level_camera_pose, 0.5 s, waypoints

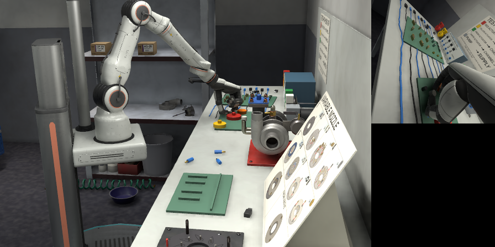R 202 621 2127, 21 96 -17, 79 -6 61, 5, tips 24 47 155, 25 85 157, 8 62 105, -14 57 93, -30 55 85. Base. Camera 1450, -1 30 95, 100 3 0
R550655782521596483579494561005t500500500i500500500m500500500r500500500l500500500 B500500500

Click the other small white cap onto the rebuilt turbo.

R551654782521596483579494561000t501508497i501493497m500500492r500501492l501501493
